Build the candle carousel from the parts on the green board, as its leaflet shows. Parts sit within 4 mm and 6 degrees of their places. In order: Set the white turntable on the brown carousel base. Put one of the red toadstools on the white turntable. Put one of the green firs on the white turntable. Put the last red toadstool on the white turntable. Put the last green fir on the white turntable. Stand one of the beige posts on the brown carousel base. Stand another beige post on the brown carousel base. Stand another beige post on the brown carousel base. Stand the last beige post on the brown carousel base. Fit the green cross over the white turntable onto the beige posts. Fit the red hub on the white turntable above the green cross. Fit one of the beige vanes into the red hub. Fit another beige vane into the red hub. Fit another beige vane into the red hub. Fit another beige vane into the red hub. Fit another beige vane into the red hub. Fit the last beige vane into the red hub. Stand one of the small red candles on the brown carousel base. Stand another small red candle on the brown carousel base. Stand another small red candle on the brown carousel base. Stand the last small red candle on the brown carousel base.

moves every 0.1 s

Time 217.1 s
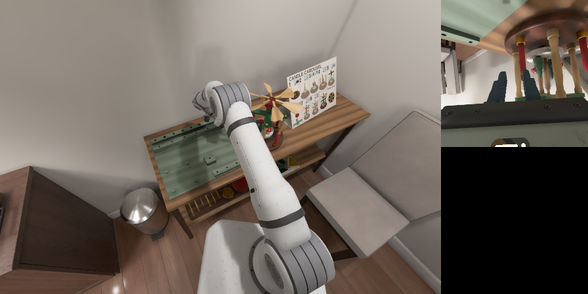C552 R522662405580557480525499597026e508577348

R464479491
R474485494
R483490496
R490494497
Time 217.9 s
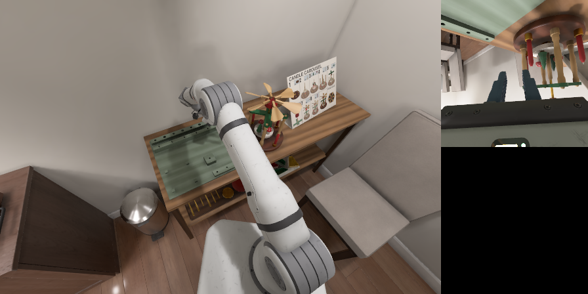C552 R511656403580557480525499597026e501575344

hold
hold
hold
hold
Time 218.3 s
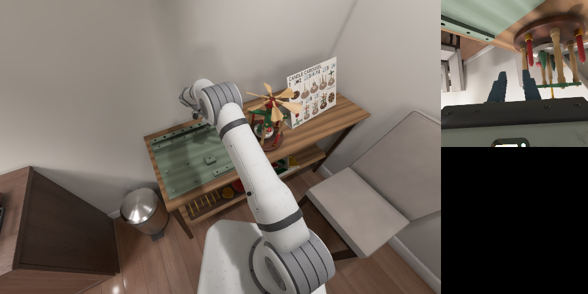C552 R511656403580557480525499597026e501575344

hold
hold
hold
hold
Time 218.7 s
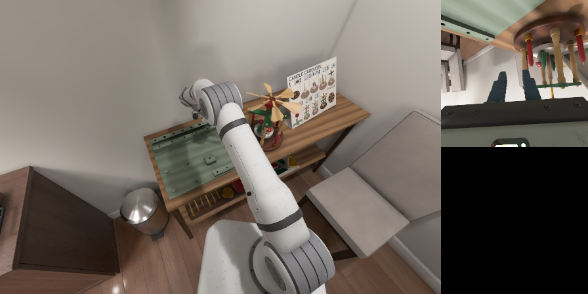C552 R511656403580557480525499597026e501575344

done
